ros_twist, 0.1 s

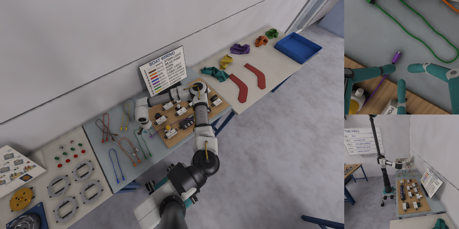R 451 -122 74, 0 0 -100, 100 3 0, 24, tips 0 -18 200, 16 9 199, -16 9 199. Base. Camera 33 -45 1101, 38 -27 -89, -59 -81 0

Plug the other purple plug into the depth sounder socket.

twist: {linear: {x: -0.008, y: -0.017, z: -0.009}, angular: {x: 0.17, y: 0.17, z: -0.63}}
gripper: {position: 0.024}
thumb: {thumb_x: 0.000, thumb_y: 0.000, thumb_z: 0.000}
index: {index_x: 0.000, index_y: 0.000, index_z: 0.000}
middle: {middle_x: 0.000, middle_y: 0.000, middle_z: 0.000}
cmd_vel: {linear: {x: 0.000, y: 0.000}, angular: {z: 0.00}}
